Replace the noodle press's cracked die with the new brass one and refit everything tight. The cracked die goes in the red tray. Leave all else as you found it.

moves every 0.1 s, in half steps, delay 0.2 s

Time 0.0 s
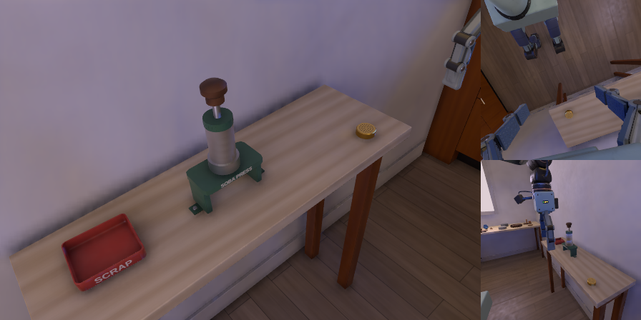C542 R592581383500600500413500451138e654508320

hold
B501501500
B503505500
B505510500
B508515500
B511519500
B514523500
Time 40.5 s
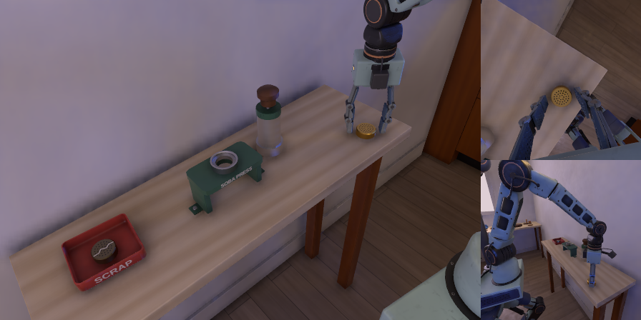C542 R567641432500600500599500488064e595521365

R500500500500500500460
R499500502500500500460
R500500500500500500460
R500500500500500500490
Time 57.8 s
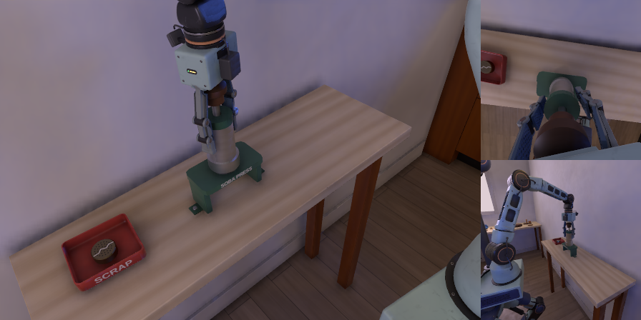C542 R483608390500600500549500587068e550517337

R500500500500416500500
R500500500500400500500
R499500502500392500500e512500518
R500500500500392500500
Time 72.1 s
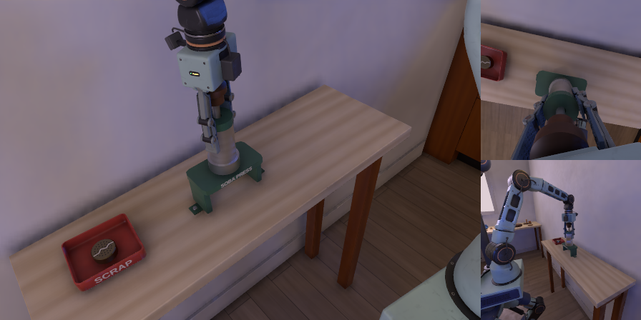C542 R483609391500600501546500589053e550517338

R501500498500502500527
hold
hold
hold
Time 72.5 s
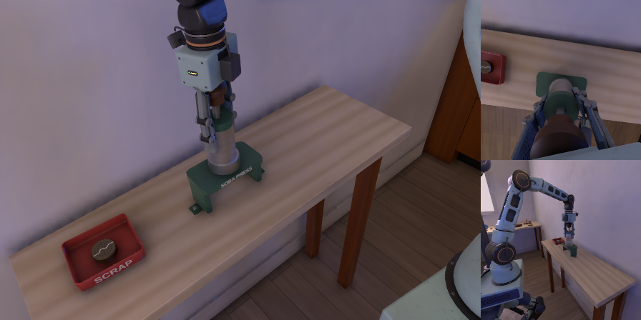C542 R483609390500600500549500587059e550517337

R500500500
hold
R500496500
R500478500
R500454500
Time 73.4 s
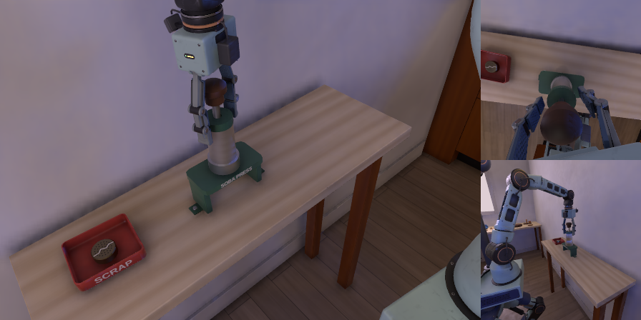C542 R483599390500600500549500587080e552516336

R503410497498492499500
R508430491498486499500
R520450474500480500500
R532466457500476500500
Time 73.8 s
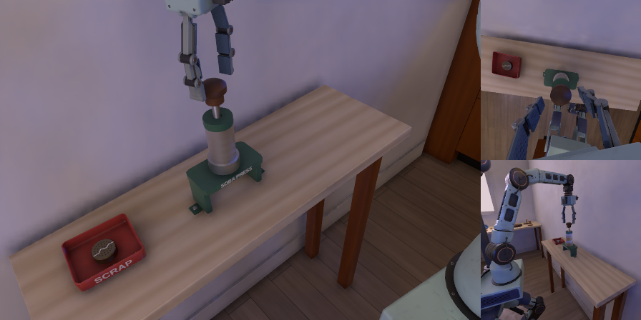C542 R483576390500600500547500588080e553516337

R543482440500470500500
R550498435501468498500
R544504443499474497500
R528504460498482499500
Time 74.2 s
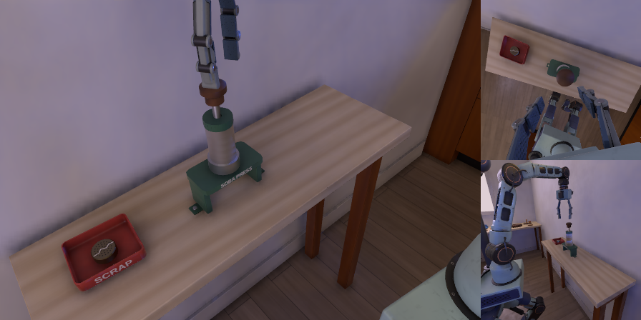C542 R490568382499600500530500595080e562512331

R513504484
R504502495
hold
hold
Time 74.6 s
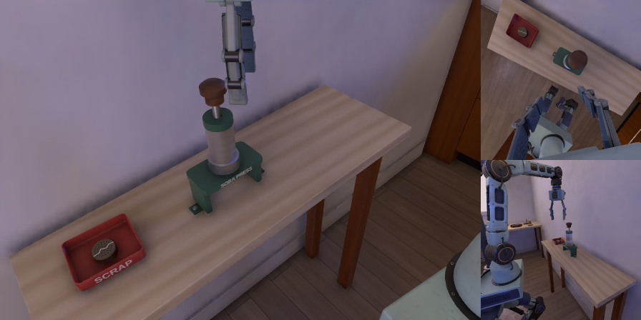C542 R497569372500600500516500599080e571509326

hold
hold
hold
hold
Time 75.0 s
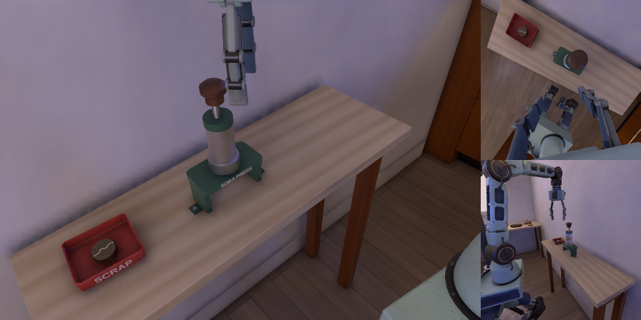C542 R497569372500600500517500599080e571509326

hold
hold
hold
hold
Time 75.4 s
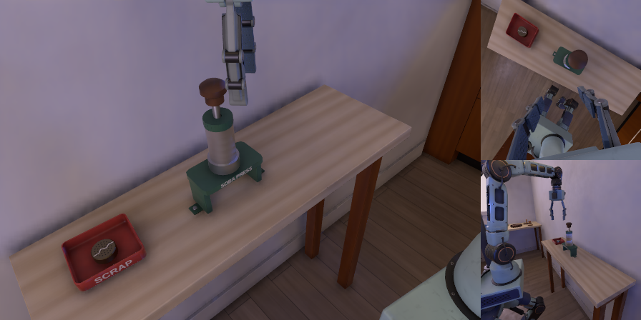C542 R497569373500600500517500599080e571509326

hold
hold
hold
hold
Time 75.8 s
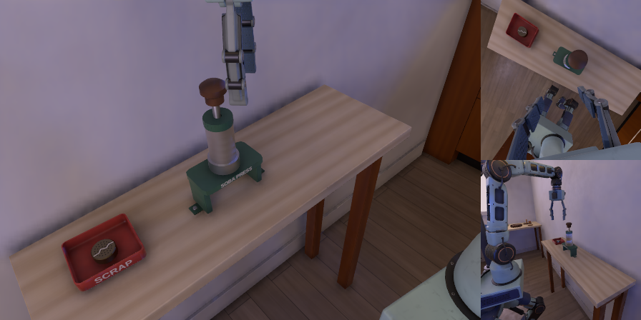C542 R497569373500600500517500599080e571509326

done
